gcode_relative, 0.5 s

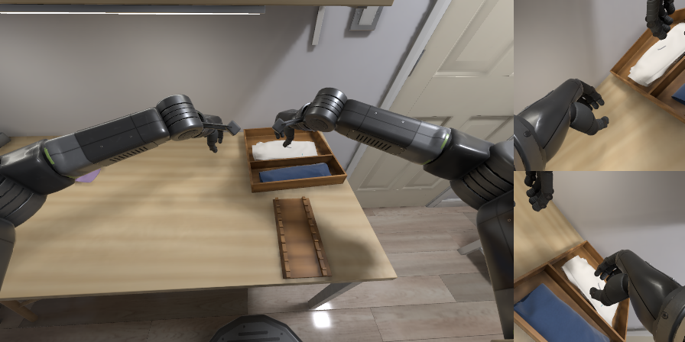R 655 -120 137, 21 2 -98, 91 35 21, 25, tips 16 27 124, 21 66 125, 4 66 125, -12 67 121, -27 69 109. L 637 96 137, 20 2 -98, -96 19 -20, 24, tips 15 -27 124, 21 -66 125, 4 -66 125, -12 -67 122, -28 -69 109. Base. Head -3 36. Camera 169 -6 495, 69 -4 -72, -5 -100 1

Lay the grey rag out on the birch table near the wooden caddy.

T1 G91 G1 X0.0 Y0.4 Z0.1 A0.0 B0.0 C0.0 S24.5
T2 G91 G1 X0.0 Y0.4 Z0.0 A0.0 B0.0 C0.0 S24.4
M100 (base) -19.0 136.8 0.0
